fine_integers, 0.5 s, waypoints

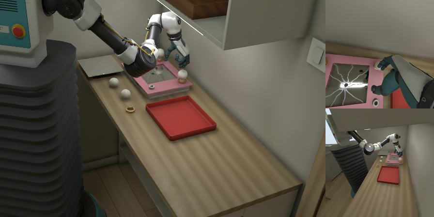R 431 -499 146, 7 38 -92, 18 -91 -36, 58, tips 15 10 124, 24 84 125, 7 83 126, -10 40 66, -21 39 60. Base. Camera -1296 -673 1033, 83 10 -55, 16 -99 6
43101,-49915,14641,-27459,-2266,-1424,5828,1534,1006,12440,2355,8351,12536,665,8317,12564,-966,3980,6560,-2146,3872,5951,0,0,0

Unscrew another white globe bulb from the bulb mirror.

43965,-55511,14023,-27588,344,-26,5729,1532,1069,12439,2358,8345,12536,668,8309,12560,-972,3988,6498,-2094,3885,5870,10,2,5
